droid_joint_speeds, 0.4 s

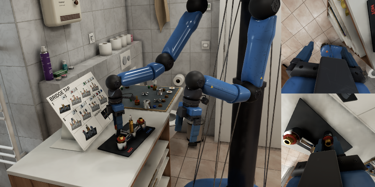R joints -10 37 54 0 -91 11, 635 -116 969, 0 0 -100, -2 -100 0, 35. L joints 0 1 117 0 -106 0, 464 215 1027, 20 0 -98, 0 -100 0, 94. Torso joints 831. Base. Camera 1003 980 1564, -39 -85 -36, -90 44 -7

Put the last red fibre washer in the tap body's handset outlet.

[0.00, 0.00, 0.01, 0.00, 0.00, 0.00, 0.47, 0.00, 0.00, 0.00, 0.00, 0.00, 0.00, 0.00, 0.000, 0.000, 0.000, 0.000]
